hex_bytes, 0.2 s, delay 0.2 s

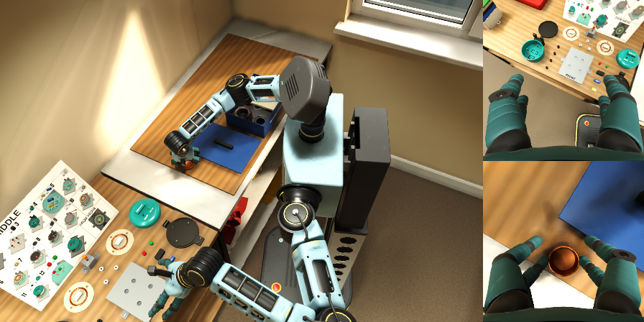R -318 1280 915, -3 94 34, 100 0 7, 60, tips 18 -38 131, 19 38 131, -19 32 131, -19 -31 132. L -279 1004 307, -61 79 4, 6 0 100, 112, tips 19 66 131, 19 -66 131, -19 -66 131, -19 66 131. Base. Camera 1316, -6 82 57, 100 7 0

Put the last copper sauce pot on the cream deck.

8C58236447AA8028E3768800800800800800800800800800800800800800800800800800800000800800800800800800800800800800800800800800800
